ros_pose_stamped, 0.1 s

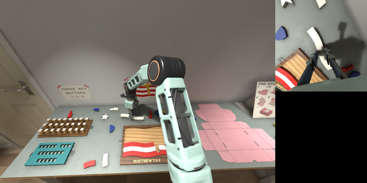R 544 181 847, 0 0 -100, 94 -34 0, 26. Base. Camera 8 135 1491, 80 0 -60, 0 -100 0
pose: {position: {x: 0.5438, y: 0.1811, z: 0.8466}, orientation: {x: 0.820, y: 0.573, z: 0.001, w: 0.002}}
gripper: {position: 0.0262}
base: {forward: 0.0000, left: 0.0000, turn_left: 0.000}

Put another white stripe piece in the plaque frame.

pose: {position: {x: 0.5308, y: 0.1771, z: 0.8686}, orientation: {x: 0.871, y: 0.491, z: 0.001, w: 0.002}}
gripper: {position: 0.0162}
base: {forward: 0.0000, left: -0.0002, turn_left: 0.000}
